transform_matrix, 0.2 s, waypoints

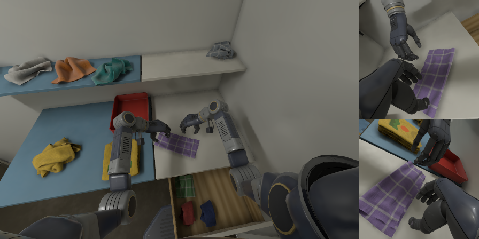R 513 -146 837, 0 0 -100, 34 94 0, 44, tips 15 17 124, 21 76 125, 4 76 125, -13 76 122, -27 79 109. L 491 12 855, -3 -10 -99, -28 96 -9, 43, tips 15 -18 124, 21 -76 125, 4 -76 126, -13 -77 121, -28 -79 109. Base. Head -10 52. Camera 113 -18 1491, 60 -10 -79, -17 -98 0
right matrix: -0.942 0.337 0.003 0.513 0.337 0.942 0.002 -0.146 -0.002 0.003 -1.000 0.837; gripper: 0.044; thumb: 0.015 0.017 0.124; index: 0.021 0.076 0.125; middle: 0.004 0.076 0.125; ring: -0.013 0.076 0.122; little: -0.027 0.079 0.109
left matrix: -0.959 -0.280 -0.032 0.491 -0.276 0.956 -0.103 0.012 0.059 -0.090 -0.994 0.855; gripper: 0.043; thumb: 0.015 -0.018 0.124; index: 0.021 -0.076 0.125; middle: 0.004 -0.076 0.126; ring: -0.013 -0.077 0.121; little: -0.028 -0.079 0.109
base: 0.000 0.000 0.000
head: -0.174 0.906

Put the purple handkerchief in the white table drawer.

right matrix: -0.936 0.353 0.002 0.516 0.353 0.935 0.003 -0.140 -0.001 0.004 -1.000 0.838; ring: -0.013 0.076 0.121
left matrix: -0.986 -0.167 -0.009 0.483 -0.165 0.981 -0.097 0.011 0.025 -0.095 -0.995 0.853; gripper: 0.044; thumb: 0.015 -0.017 0.124; little: -0.028 -0.078 0.109
